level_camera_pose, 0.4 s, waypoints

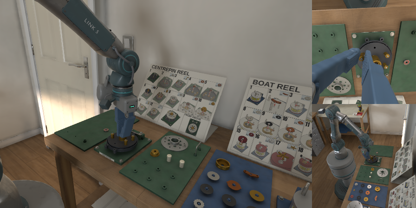R -95 335 552, -1 100 3, -61 -3 79, 10. Base. Camera 431, 3 37 93, 100 -7 0
R476584388499600503439497579010 B500500500

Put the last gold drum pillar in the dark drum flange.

R468592393498600503439496579008
